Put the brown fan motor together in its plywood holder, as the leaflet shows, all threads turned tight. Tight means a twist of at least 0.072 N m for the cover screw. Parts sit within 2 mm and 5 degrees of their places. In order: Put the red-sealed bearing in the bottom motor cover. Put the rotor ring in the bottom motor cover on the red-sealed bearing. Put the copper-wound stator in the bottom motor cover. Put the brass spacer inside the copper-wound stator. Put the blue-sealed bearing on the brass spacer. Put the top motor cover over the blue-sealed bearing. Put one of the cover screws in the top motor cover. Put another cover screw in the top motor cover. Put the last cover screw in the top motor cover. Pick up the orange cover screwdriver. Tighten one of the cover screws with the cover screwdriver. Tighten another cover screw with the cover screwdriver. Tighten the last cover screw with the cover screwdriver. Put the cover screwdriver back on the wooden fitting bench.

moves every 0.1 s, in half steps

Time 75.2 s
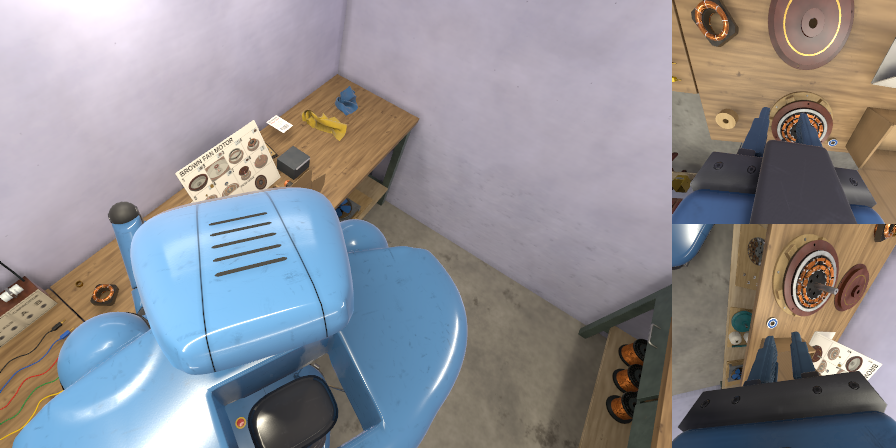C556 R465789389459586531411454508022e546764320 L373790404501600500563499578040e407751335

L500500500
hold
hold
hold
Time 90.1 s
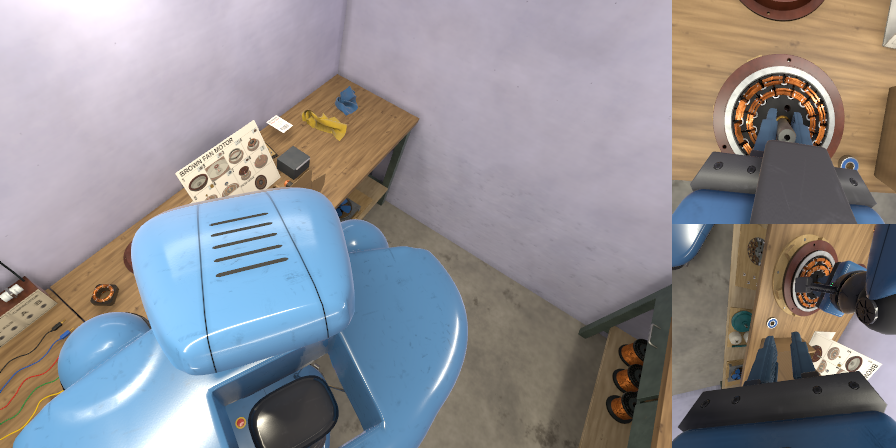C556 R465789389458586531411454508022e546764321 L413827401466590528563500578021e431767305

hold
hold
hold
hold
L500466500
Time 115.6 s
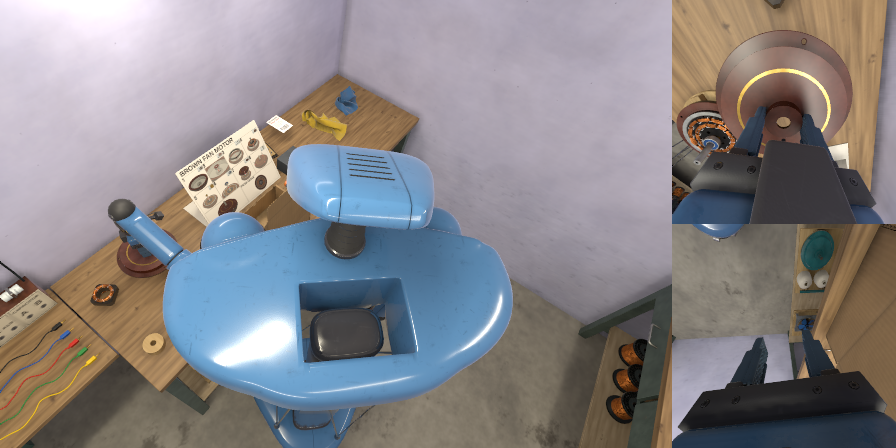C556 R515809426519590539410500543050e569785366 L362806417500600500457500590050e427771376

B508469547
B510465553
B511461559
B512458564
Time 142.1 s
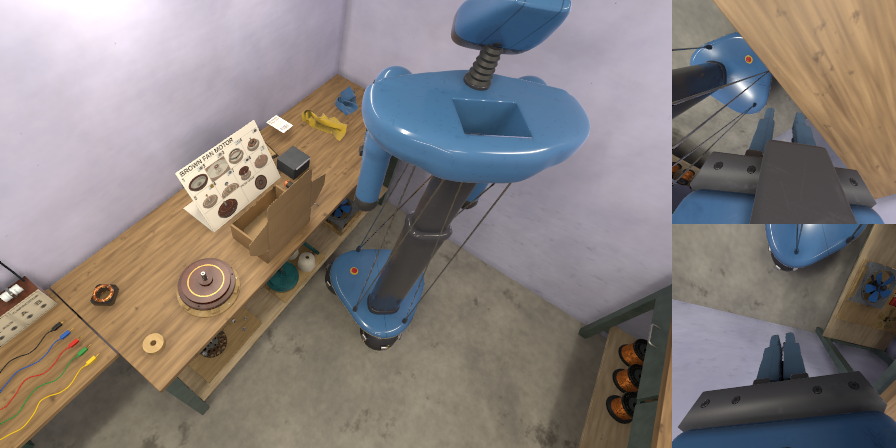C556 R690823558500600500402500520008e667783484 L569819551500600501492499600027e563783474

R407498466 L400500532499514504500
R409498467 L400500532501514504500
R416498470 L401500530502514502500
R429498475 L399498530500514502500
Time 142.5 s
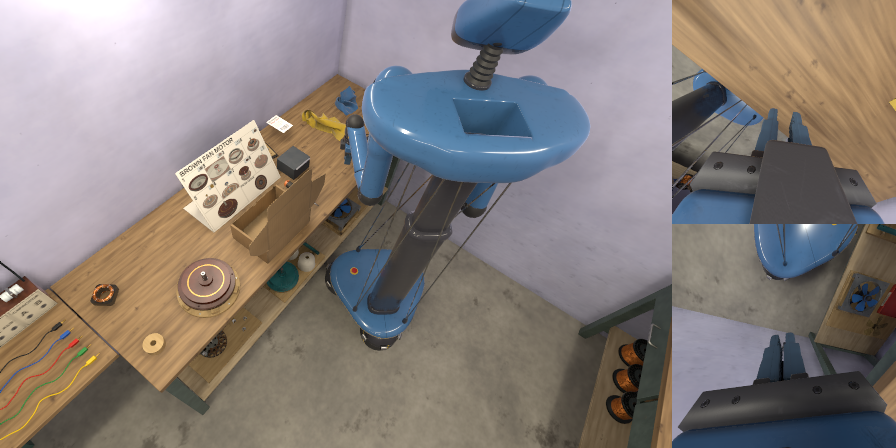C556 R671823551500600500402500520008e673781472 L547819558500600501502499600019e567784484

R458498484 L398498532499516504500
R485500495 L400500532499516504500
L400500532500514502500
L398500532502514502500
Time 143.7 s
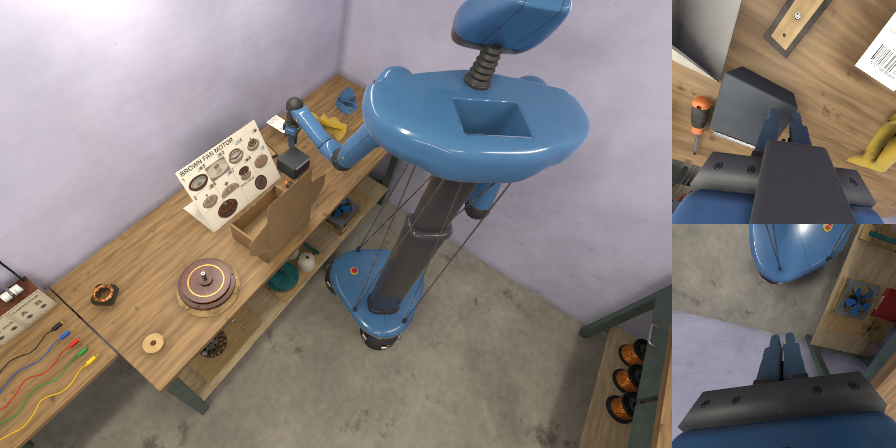C556 R665822549499600500402499520008e676780471 L481819578498600501534499594019e537776521

L401504530500514502500
L405510529502514502500
L418524527502514502500
L433534522500512502500
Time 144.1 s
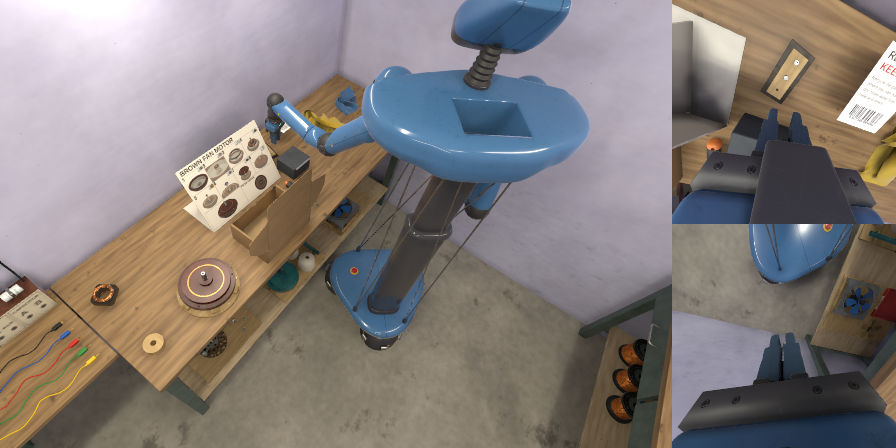C556 R665822549499600500402499520008e676780471 L461822584498600502544500590019e522765530

L459538515500508502500
L480536509502506502500
L493522503
hold
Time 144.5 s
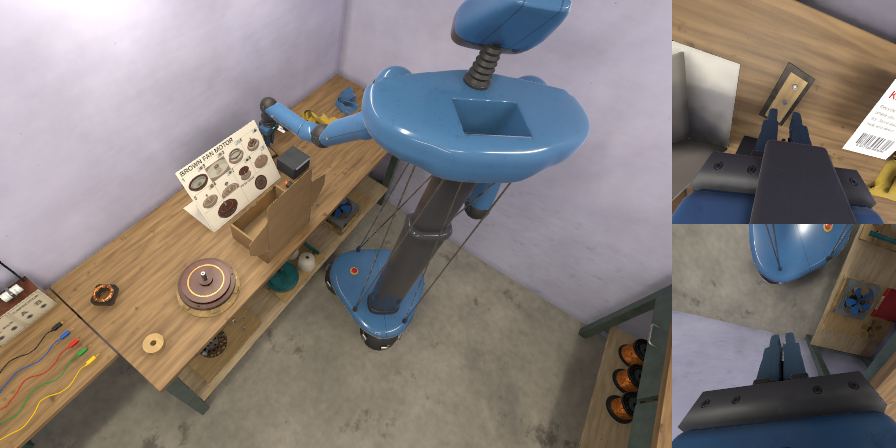C556 R665822549499600500402500520008e676780471 L455829586497600502548500588019e517760534

hold
hold
L500500500
hold
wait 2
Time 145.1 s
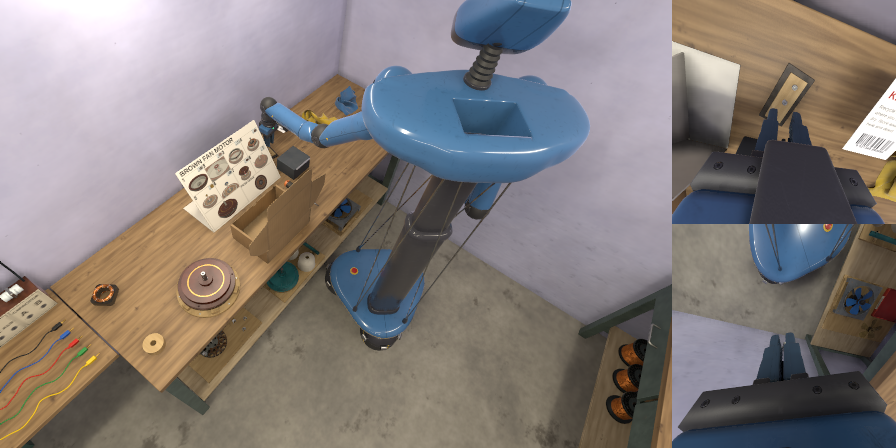C556 R665822549499600500402499520008e676780471 L455829586497600502548500588019e517760533

hold
hold
L500500502
hold
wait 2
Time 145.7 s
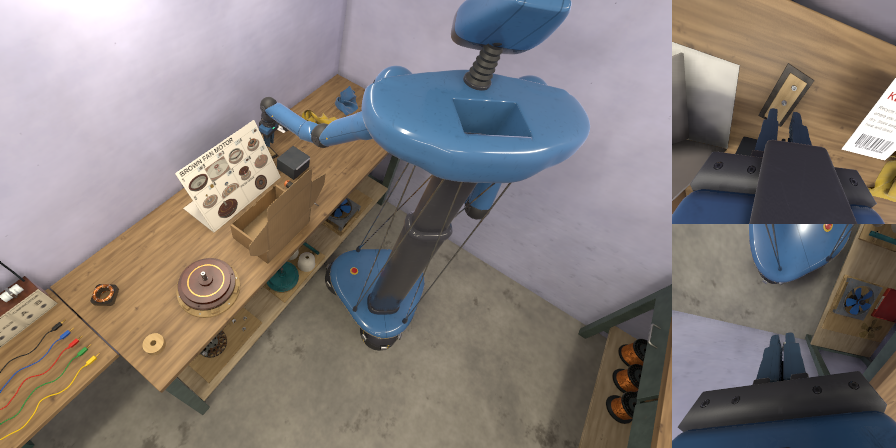C556 R665822549499600500402499520008e676780471 L455829586497600502548500588019e517760534

L500518500
L500536500
L502544500
L500542500500502502500
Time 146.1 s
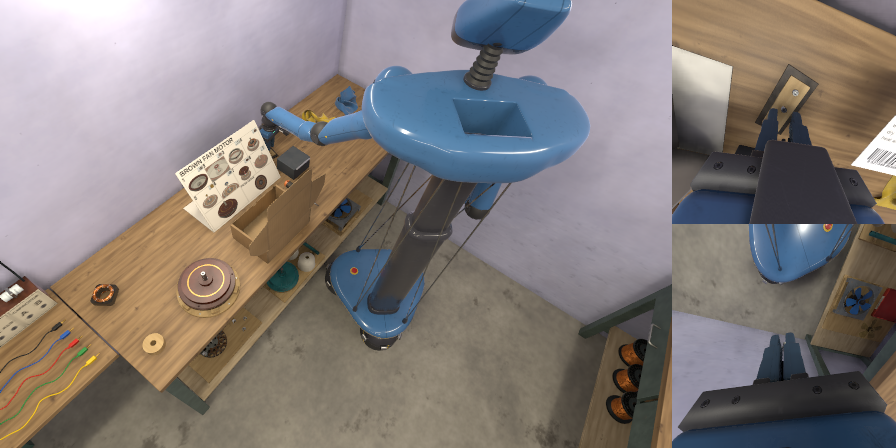C556 R665822549499600500402499520008e676780471 L455837586497600502548500588019e516758535

L500524500
L500506500
hold
hold
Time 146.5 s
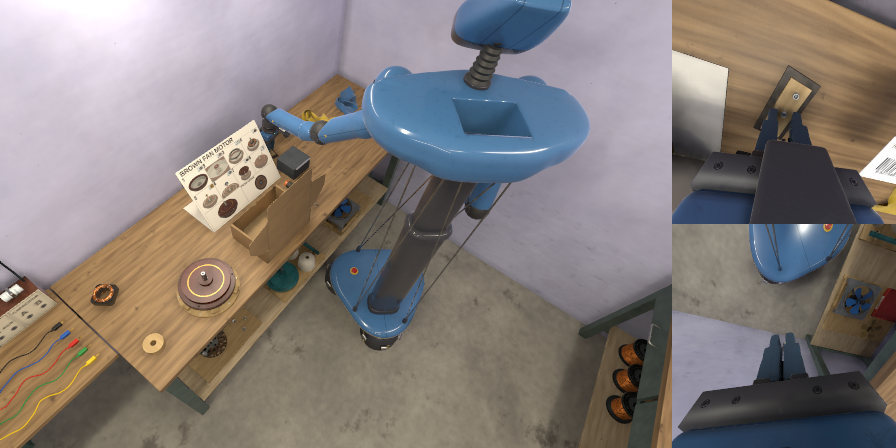C556 R665822549499600500402499520008e676780471 L455839586496600502549500587019e515758535

hold
hold
L500500500500500500480
hold
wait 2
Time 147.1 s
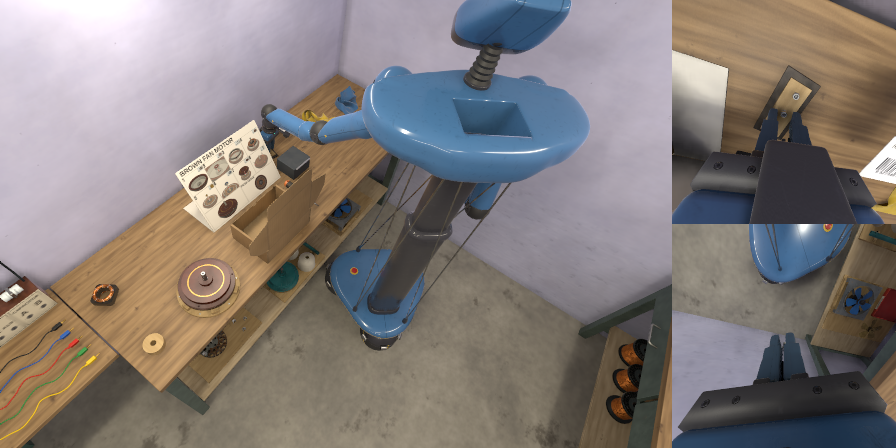C556 R665822549499600500402499520008e676780471 L455839586496600502549500587013e515758535

hold
hold
hold
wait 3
L502464500
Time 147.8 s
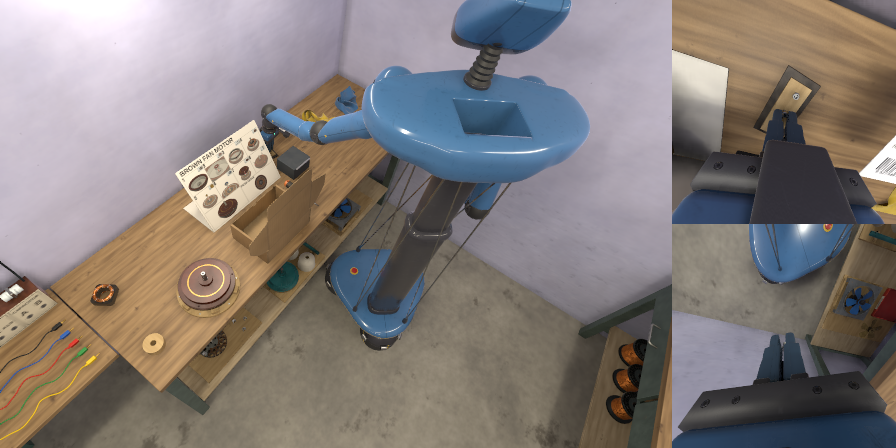C556 R665822549499600500402499520008e676780471 L455838586496600502549500587008e515758535

L508430499
L533420498
L560424495
L581436489
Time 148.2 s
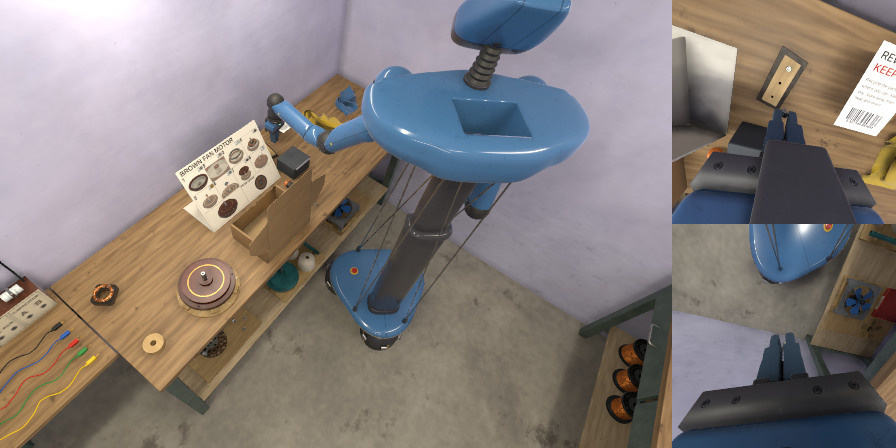C556 R665822549500600500402500520008e676780471 L464821586495600502549500587008e523766531

L591452482
L598472478
L599484472
L600494466
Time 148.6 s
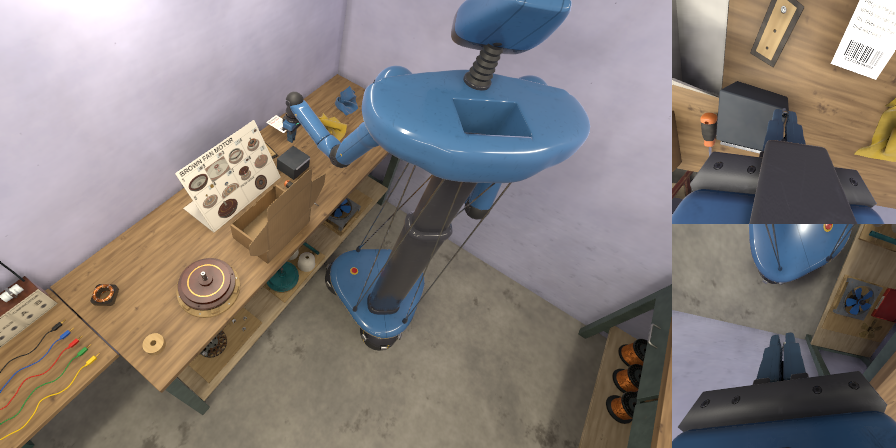C556 R665822549500600500402500520008e676780471 L485815581495600502549500587008e537775523

L601502462
L599506459
L596506457
L595508450
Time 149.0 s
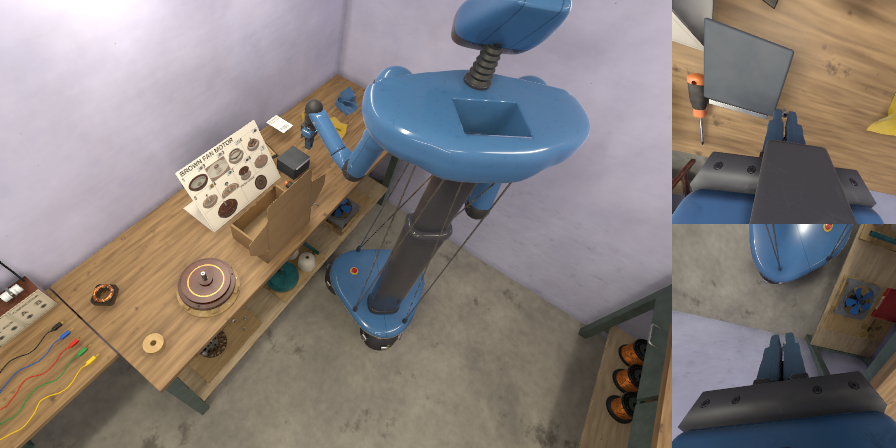C556 R665822549499600500402500520008e676780471 L506816571495600502549501587008e551782510

L593508448
L590508443
L587506439
L585506437
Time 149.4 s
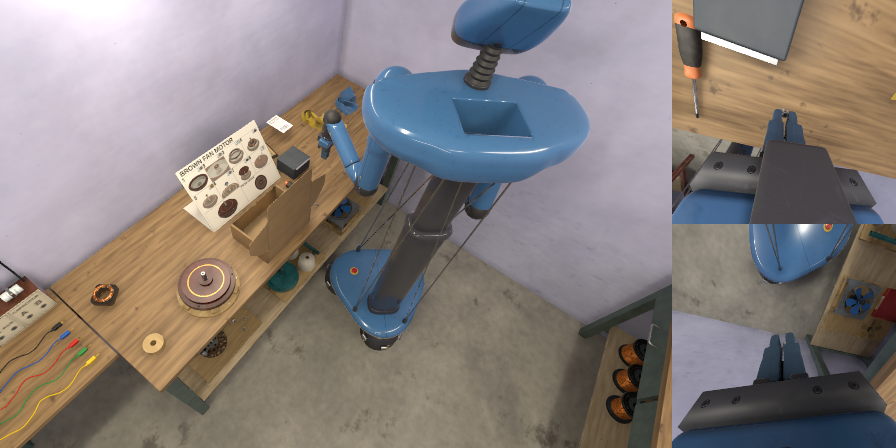C556 R665822549499600500402500520008e676780471 L525818559495600502549500587008e564785494

L581508436
L580508433
L580506431
L580506431
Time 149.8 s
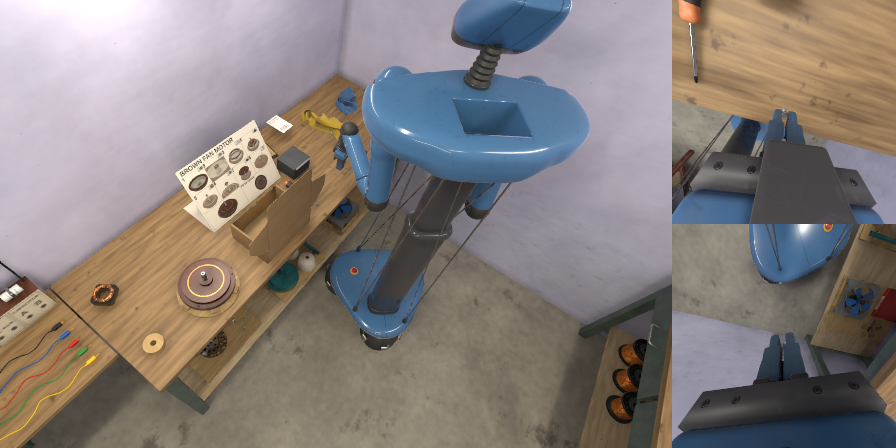C556 R665822549499600500402499520008e676780471 L543819544495600502549501587008e572782474

L578506431
L578508431
L578508433
L573510438
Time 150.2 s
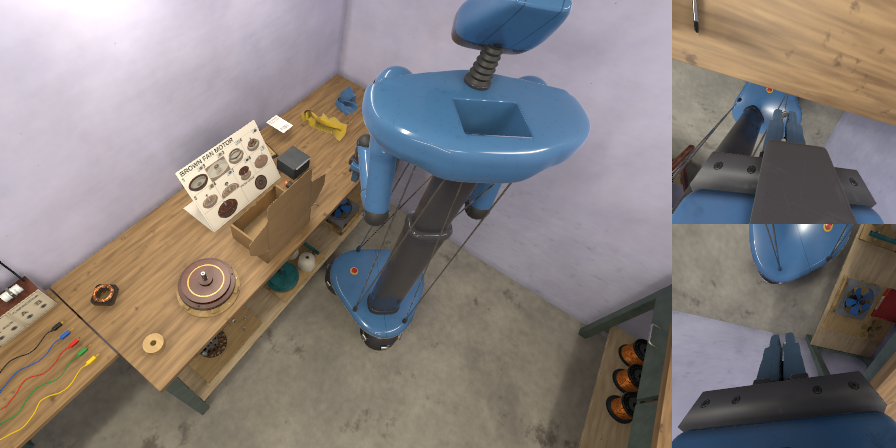C556 R665822548499600500402499520008e676780471 L560821529495600502549501587008e568775451

L561512448
L534508470
L512504490
hold
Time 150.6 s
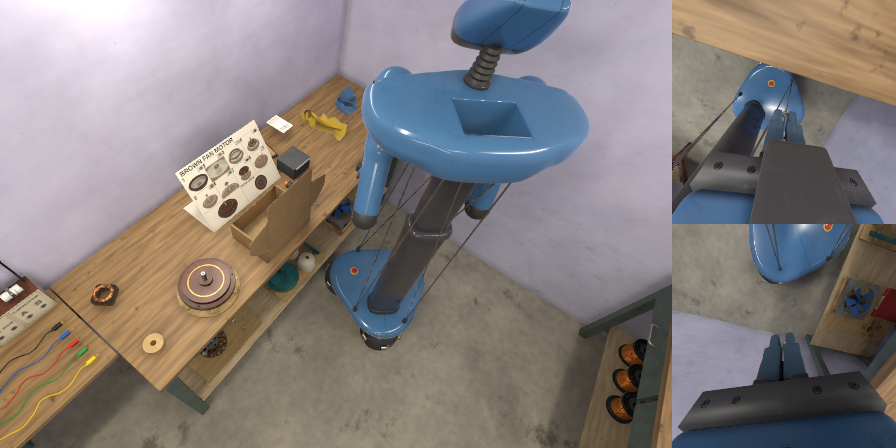C556 R665822548500600500402500520008e676780471 L566822524496600502549500587008e557770444

hold
hold
B498503502
B493507506
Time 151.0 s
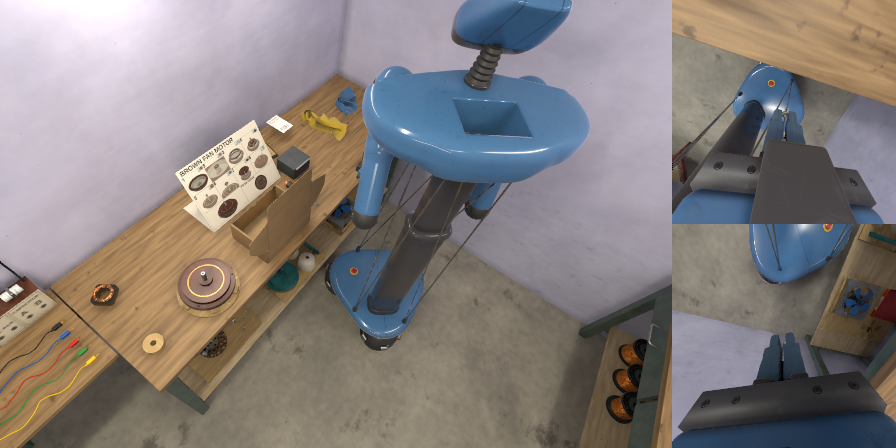C556 R664823548499600500402499519008e675780471 L566822523496600502549501587008e557770443

B488512510
B484517515
B480523519
B476526522
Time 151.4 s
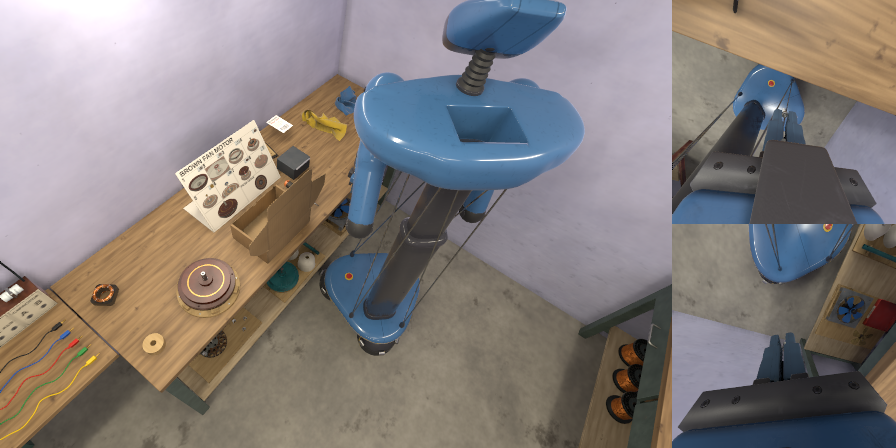C556 R653823542499600500401499514008e668780466 L555822512496600501544501590008e551770434

B473529524
B470531527
L500498498 B469533529
B468534530
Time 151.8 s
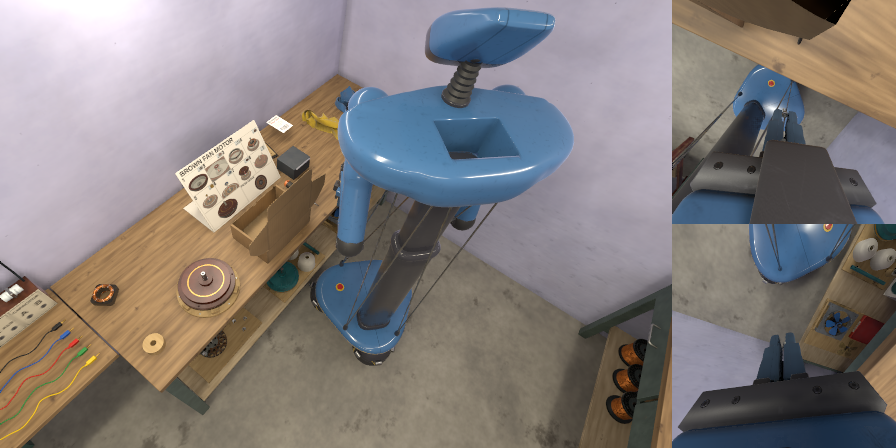C556 R634822531499600500400499506008e656780456 L540822492496600501537500593008e542770415

B467534530
B468533529
B470532528
B472530526
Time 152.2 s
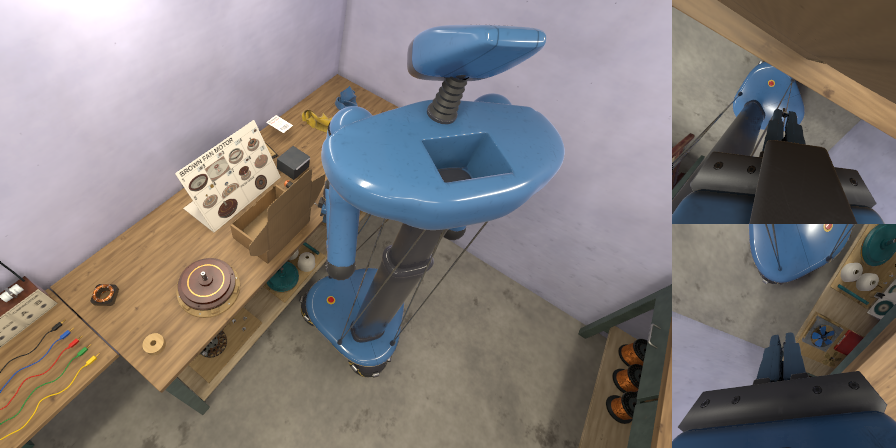C556 R615822517500600500400500497008e644780445 L525822470496600501528500596008e534770393

B474528524
B477524521
B481520518
B486515513
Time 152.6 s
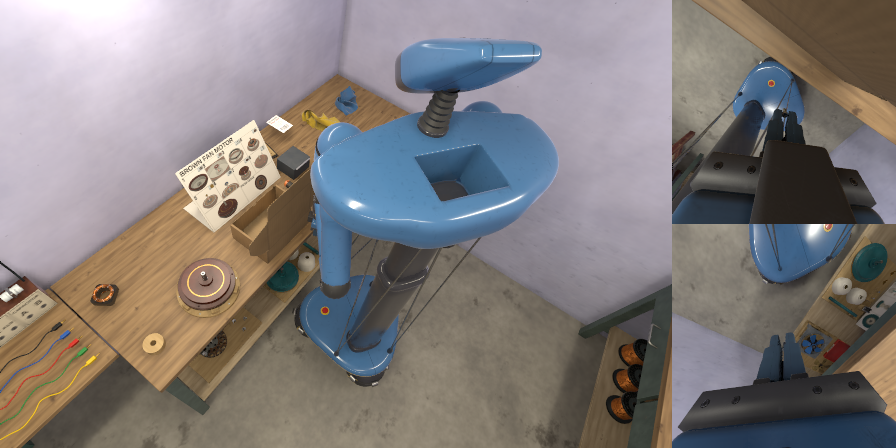C556 R604822506500600500400500491008e636780436 L516822454496600501522500597008e530770377

B491511509
B495505505
B498503502
B497506504
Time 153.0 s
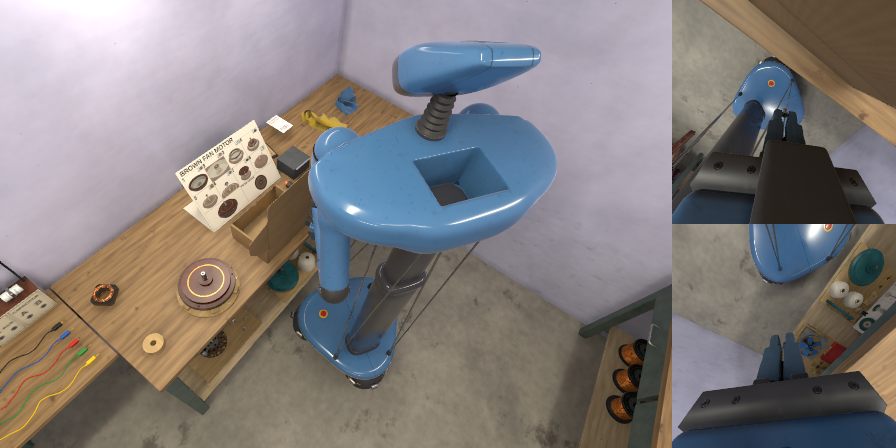C556 R601822504499600500401499490008e634780433 L514822451496600501521500598008e529770372

B495512508
B491518512
B488524516
B486530520
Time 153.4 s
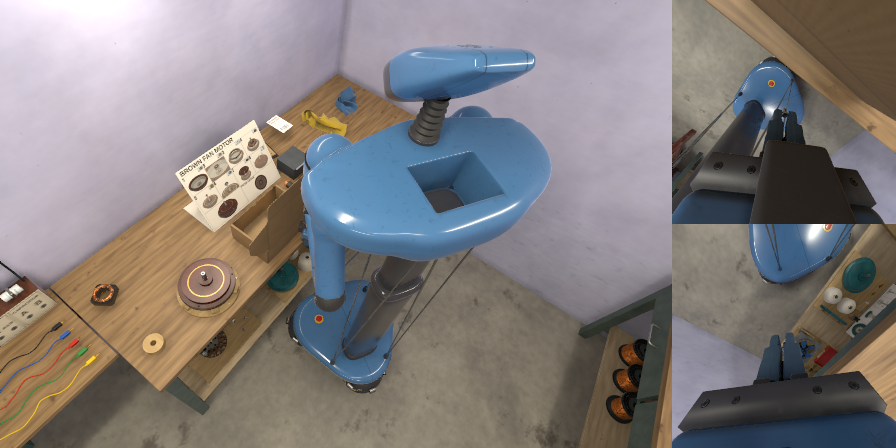C556 R591822498499600500401499485008e628780429 L506822441495600500517501599008e525770364

B484534523
B482536525
B481538527
B481540528
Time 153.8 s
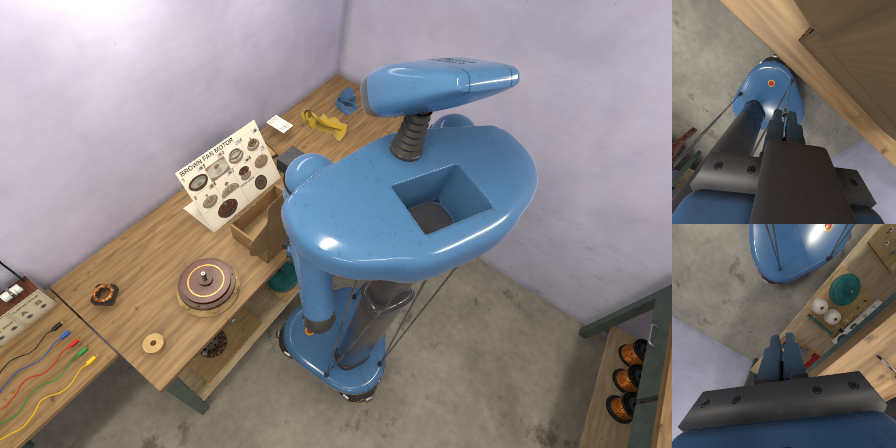C556 R572823485499600500403499478008e615780420 L492822422496600500509501600008e517770348

B480542528
B479542528
B480540528
B481538527
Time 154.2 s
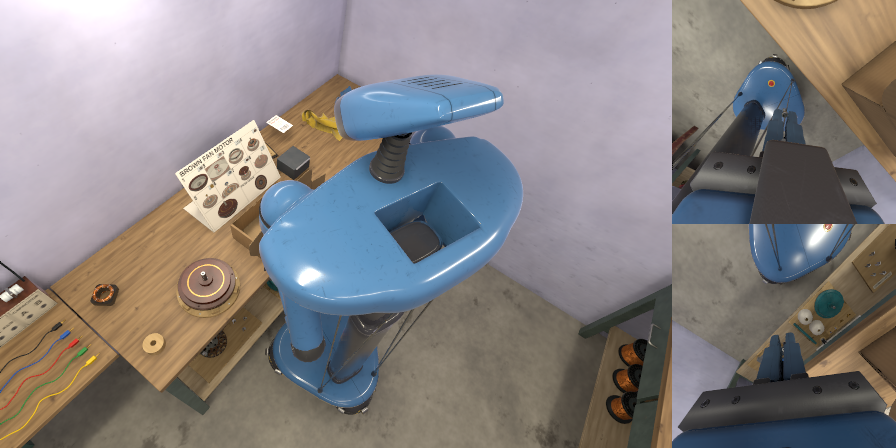C556 R553822469500600500405500469008e601780408 L478822399496600500500500600008e510770328

B483536525
B484532522
B487527519
B489522516
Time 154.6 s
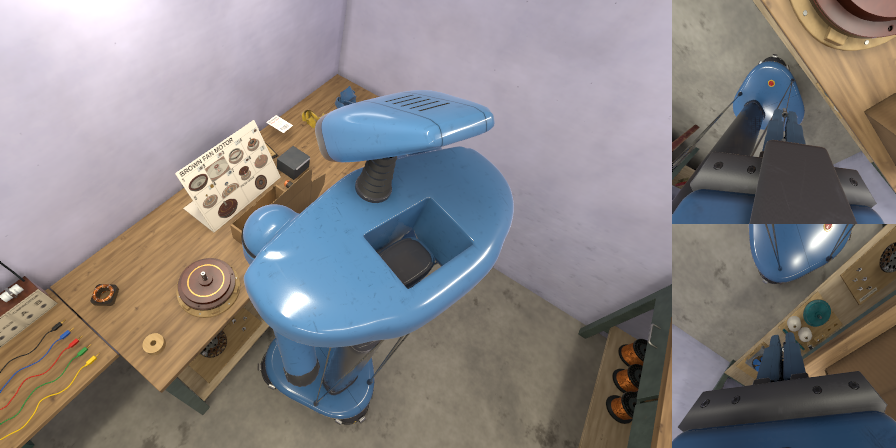C556 R540822457500600500407500463008e591780398 L470822382496600500494500600008e506770311

B492517512
B495511508
B498506503
B499504502
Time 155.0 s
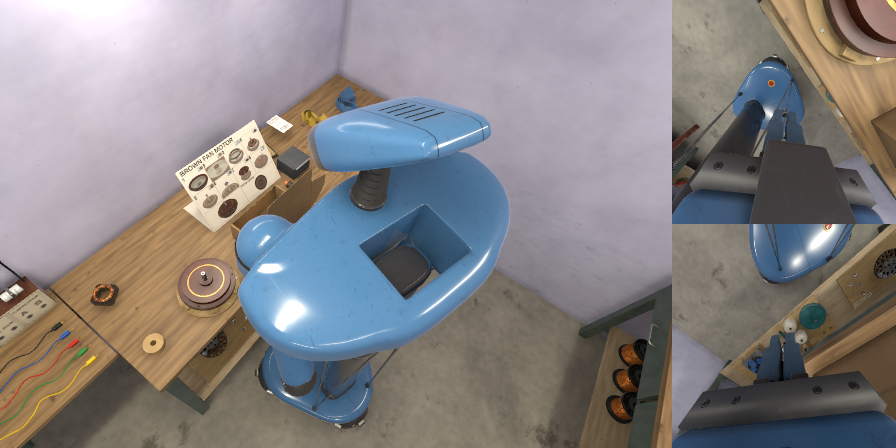C556 R536822452500600500408500461008e588780394 L468822376496600499492500600008e505770305

B499509506
B498516511
B496524515
B495531519
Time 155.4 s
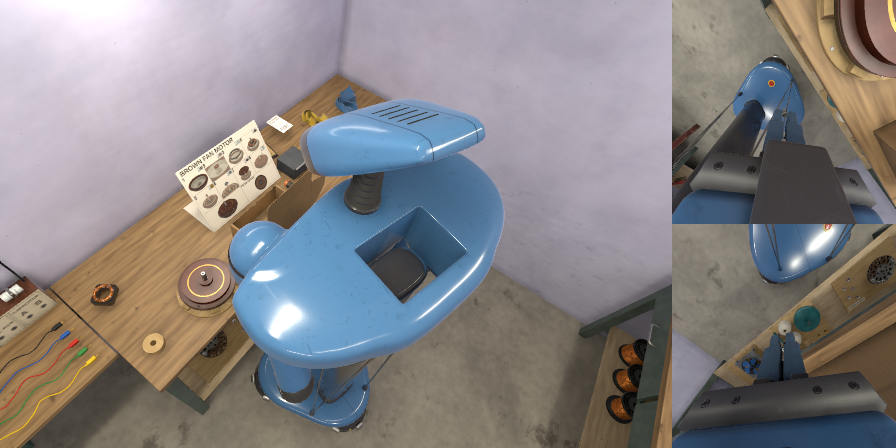C556 R527823447499600499409499458008e582780391 L462822369495600499488501599008e502770300

B494537522
B493541525
B492544528
B492546530
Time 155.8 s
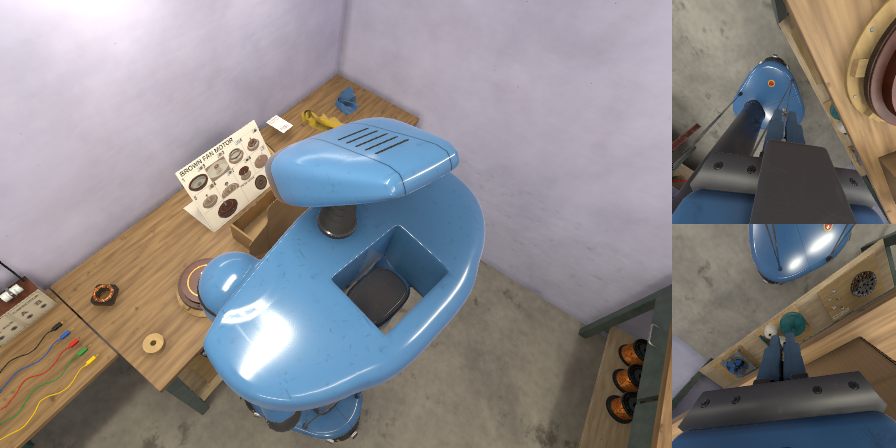C556 R508822432500600500413499451008e568780381 L449822348496600499480500598008e495770284

B492548531
B492548530
B492547529
B492545529
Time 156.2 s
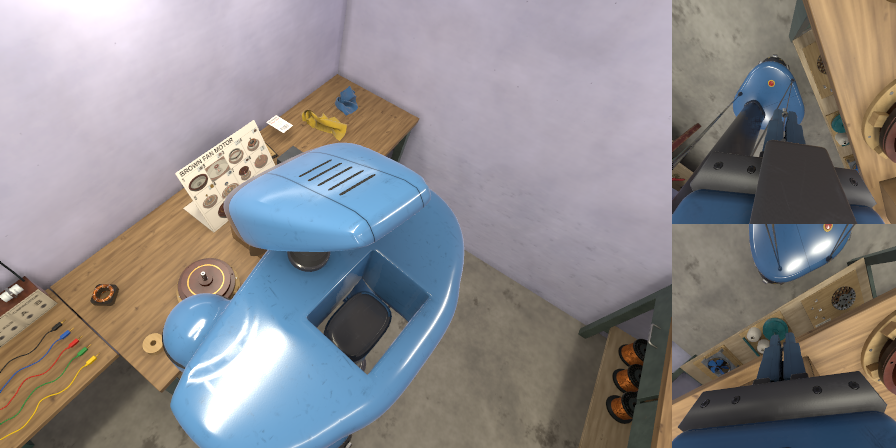C556 R487822412500600500418500443008e552780368 L437822324496600498471500596008e489770264

B493541527
B494536523
B495531519
B496525515
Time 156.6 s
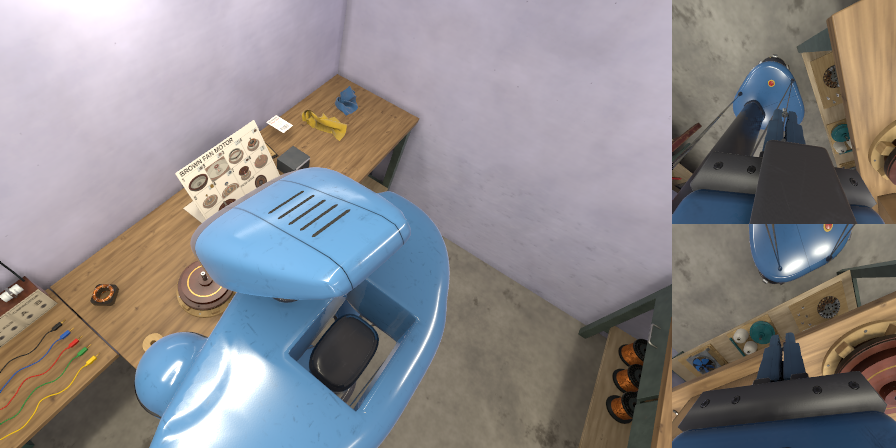C556 R474822397500600500422500438008e541780357 L429822306496600498465500594008e485770249

B497517511
B499510507
hold
hold
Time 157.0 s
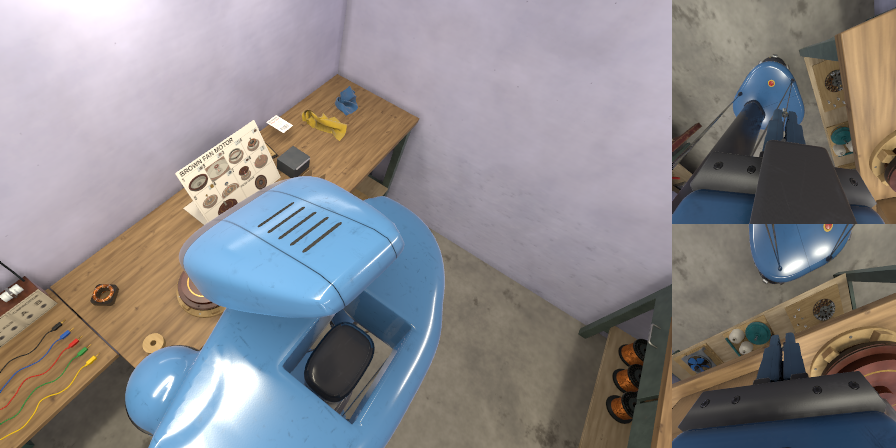C556 R471822394500600500423500436008e538780353 L428822301496600498463500593008e484770244

hold
hold
hold
hold
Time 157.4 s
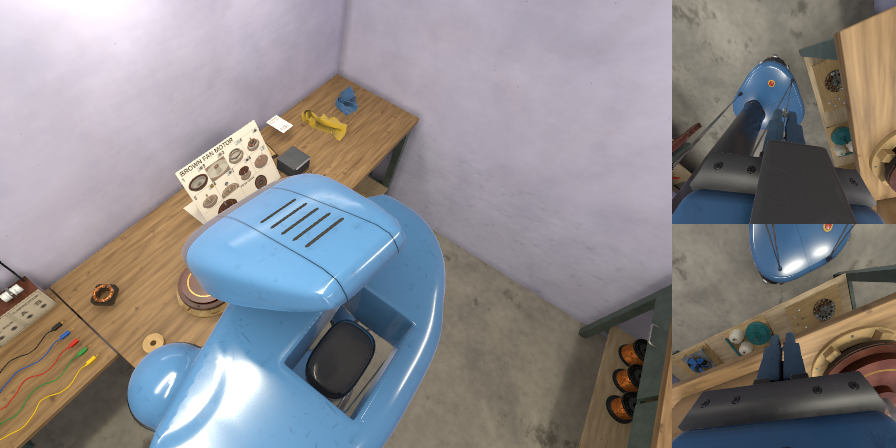C556 R471822394500600500423499436008e538780353 L428822302496600498463500593008e484770244

hold
hold
hold
R473492493502476502500
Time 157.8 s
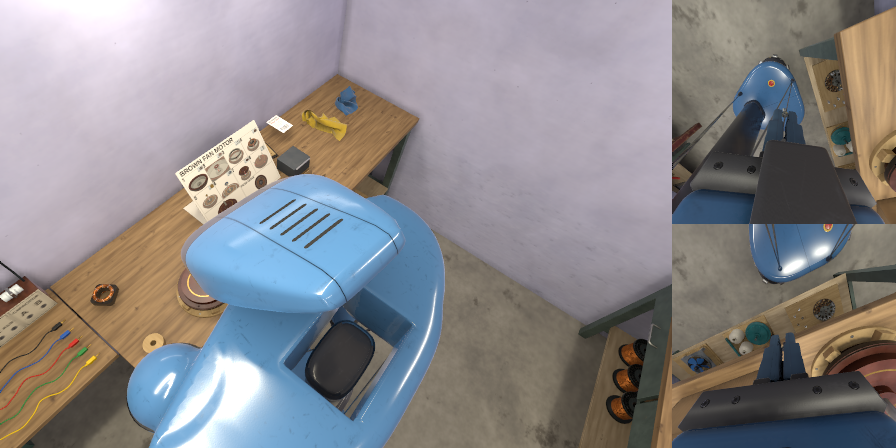C556 R470822394499600500424499435008e538780353 L428822302496600498463500593008e484770244

R442484483503452505500
R421478477505434507500
R409476473504424509500
R405474472504420509500
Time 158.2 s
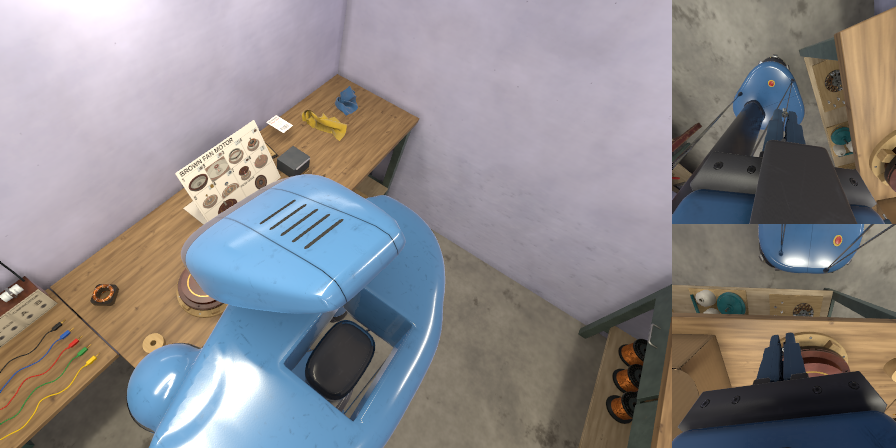C556 R453817389494600502467500406008e530783362 L428822302496600498463500593008e484770244

R405474472507420507500
R408472471507420507500
R408474471507420505500
R406474470507420503500
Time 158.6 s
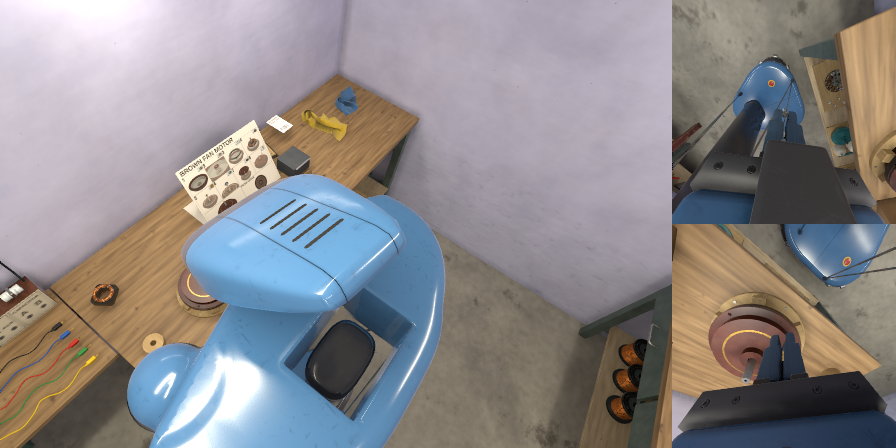C556 R432812382488599502528505404008e514785368 L428822302496600498463500593008e484770244

R406474470507420503500
R407474473508420501500
R408474479510420500500
R408476491510420500500
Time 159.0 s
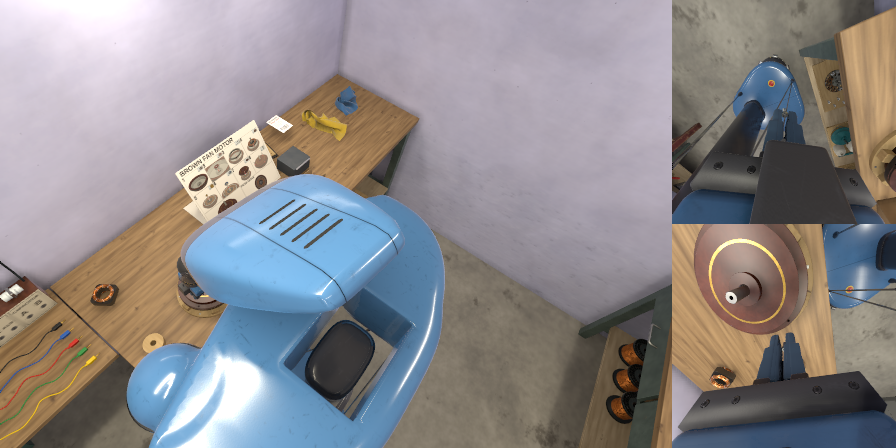C556 R411806377487599501578511438008e494782370 L428822302496600498463500593008e484770244

R411480510509420498500
R425490541509420496500
R446500569511420496500
R469510588509420496500
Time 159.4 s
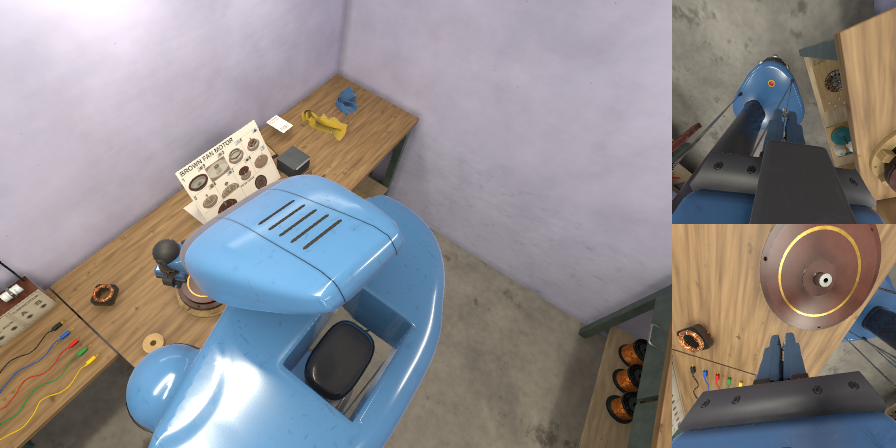C556 R396805387491600501599510495008e477777373 L428822302496600498463500593008e484770244

R488516597507420493500
R498524599507420493500
R497532593505420493500
R496544577503424493500
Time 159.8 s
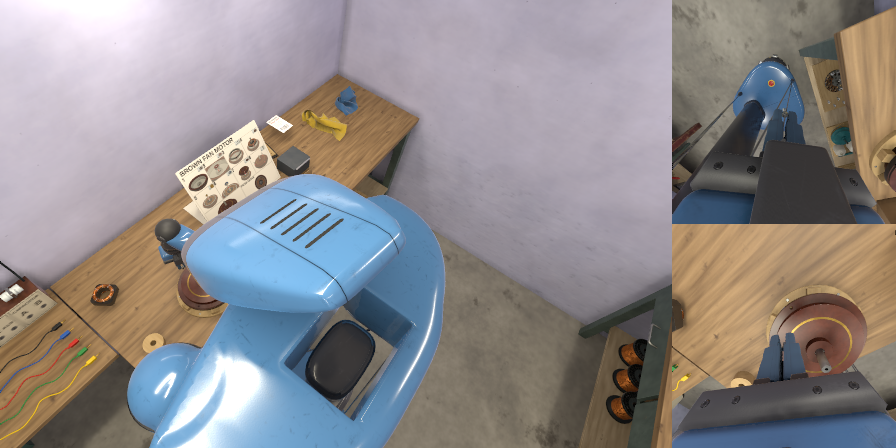C556 R395811408496600500585503553008e471773382 L428822302496600498463500593008e484770244

R495552560503432493500
R497550538501446494500
R499542518500460498500
R501524508500478500500
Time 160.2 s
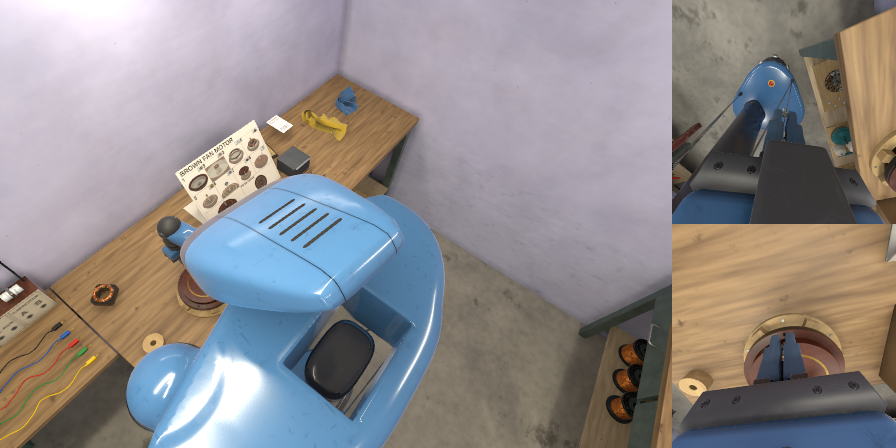C556 R394821415500600500559500580008e468770386 L428822302496600498463500593008e484770244

hold
hold
hold
hold
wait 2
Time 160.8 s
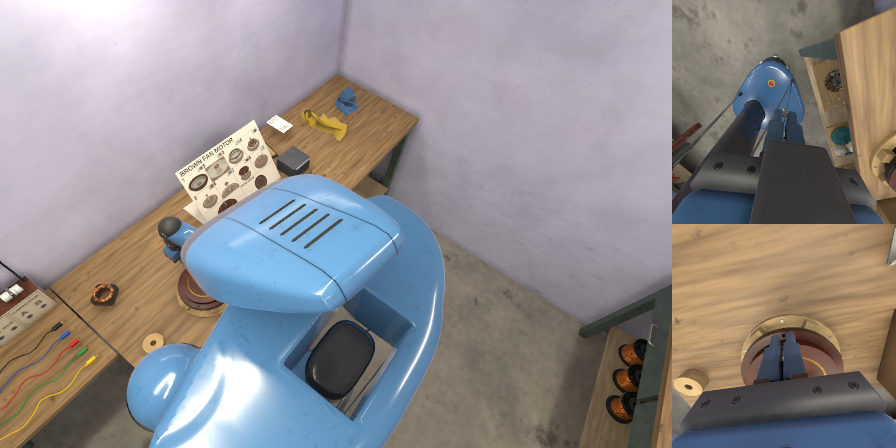C556 R394821415500600500559500581008e468771386 L428822302496600498463500593008e484770244

R498514498
R497528495
R498526498502500500500
R500516500
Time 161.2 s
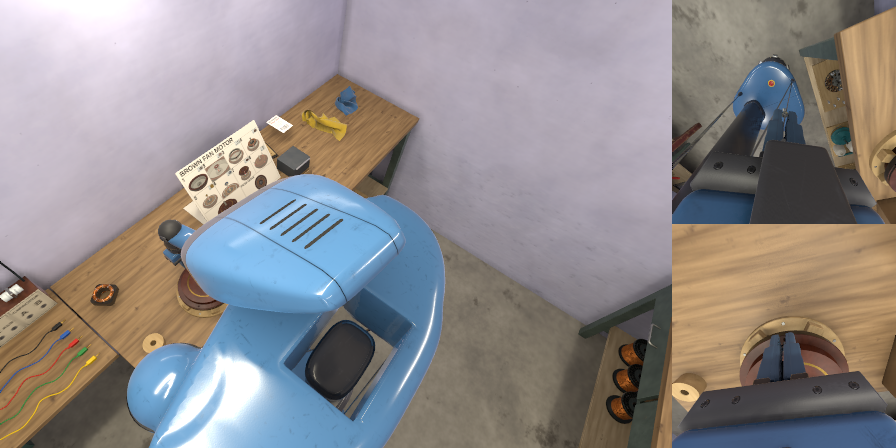C556 R394826415500600500559500581008e468771386 L428822302496600498463500593008e484770244

R500512500
R500510500
R500506500
hold
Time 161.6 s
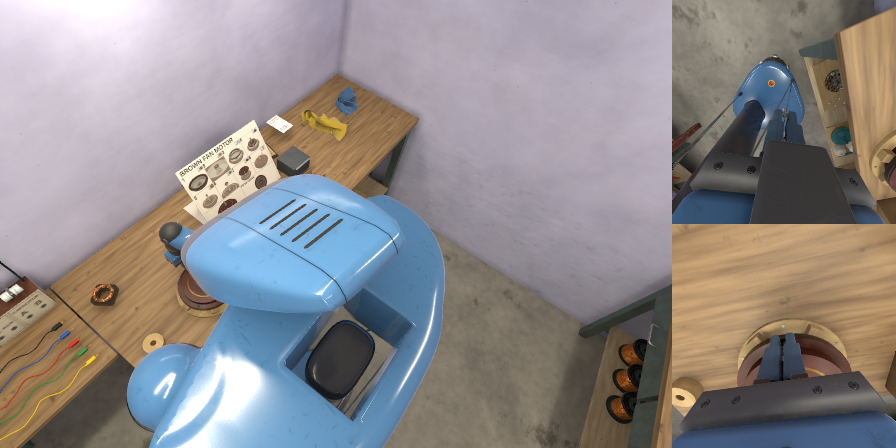C556 R394828415500600501559500581008e469771385 L428822302496600498463500593008e484770244

hold
R500504500
R500508500
R500506500
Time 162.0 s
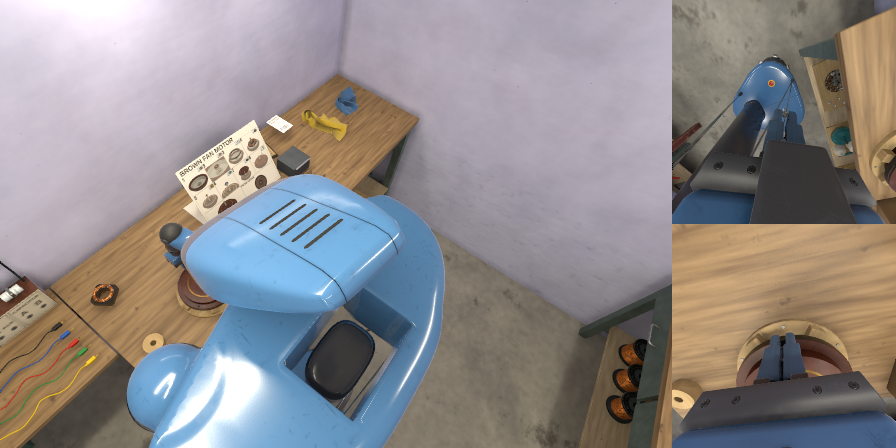C556 R394829415500600501559500581008e469771385 L428822302496600498463500593008e484770244

hold
hold
R502500500500500500510
R502500500500500500509
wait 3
